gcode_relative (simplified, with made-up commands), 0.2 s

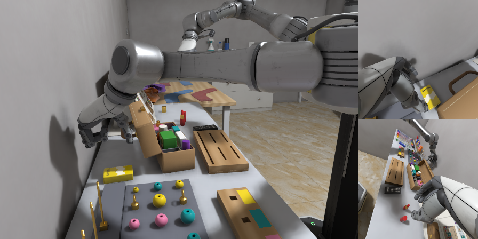R 504 -311 203, 0 0 -100, 50 86 0, 30, tips 15 27 134, 25 74 135, 7 74 135, -11 43 71. L 791 139 120, -12 -39 -91, -99 7 10, 57, tips 10 -1 134, 16 -102 135, 7 -47 80, -11 -43 71. Base. Camera 698 730 354, -13 -94 -31, -99 15 -3

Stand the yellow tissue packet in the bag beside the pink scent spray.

T1 G91 G1 X0.0 Y0.0 Z0.0 A0.0 B0.0 C0.0 S30.0
T2 G91 G1 X-1.0 Y-6.4 Z-16.4 A0.0 B0.0 C0.0 S57.1
